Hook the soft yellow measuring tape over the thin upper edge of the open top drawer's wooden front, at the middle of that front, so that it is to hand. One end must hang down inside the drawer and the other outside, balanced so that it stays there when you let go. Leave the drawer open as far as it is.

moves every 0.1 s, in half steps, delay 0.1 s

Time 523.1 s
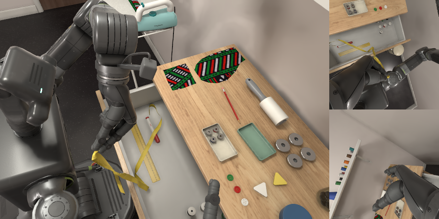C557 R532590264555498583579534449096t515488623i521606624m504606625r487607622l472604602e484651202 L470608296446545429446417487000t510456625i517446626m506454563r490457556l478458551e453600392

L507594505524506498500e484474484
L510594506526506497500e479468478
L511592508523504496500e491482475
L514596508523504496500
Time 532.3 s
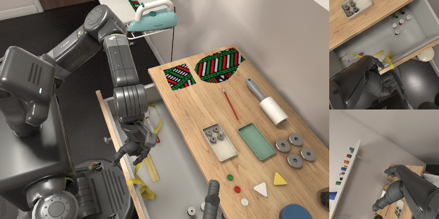C557 R532590263555498583579534449096t515488623i521606624m504606625r487607622l472604602e484651202 L477653306447570452431432476041t515491624i515414625m506456574r490459566l479461559e457607395

R499496503 L515432569476518477500i500501500
L511448567480516479500
L510460560484514484500
L507472551486512487500
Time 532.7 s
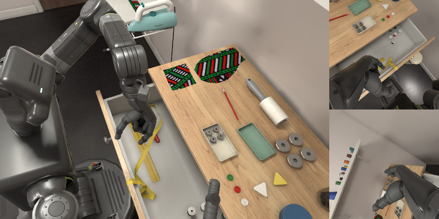C557 R532589264555498583579534449096t515488623i521606624m504606625r487607622l472604602e484651201 L480641319452570448420440494040t515491624i515416626m506456574r490459566l479461559e450609411

L505480538490508490500
L501490522
hold
hold
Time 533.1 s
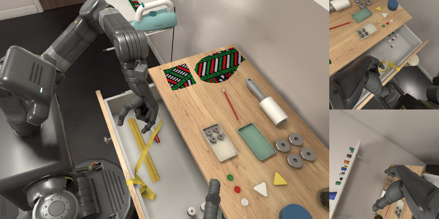C557 R532589264555498583579534449096t515488623i521606624m504606625r487607622l472604602e484651201 L482638325453570446416445501040t515491624i515416626m506456574r490459566l479461559e447613419

hold
hold
hold
hold
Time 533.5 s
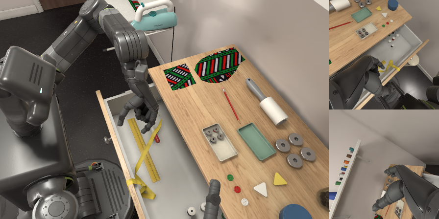C557 R532589264555498583579534449096t515488623i521606624m504606625r487607622l472604602e484651202 L482638325453570446417445501040t515491624i515416626m506456574r490459566l479461559e447613419

hold
hold
hold
hold
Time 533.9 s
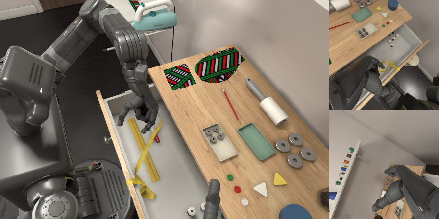C557 R532589264555498583579534449096t515488623i521606624m504606625r487607622l472604602e484651202 L482638325453570446417445501040t515491624i515416626m506456574r490459566l479461559e447613419

done
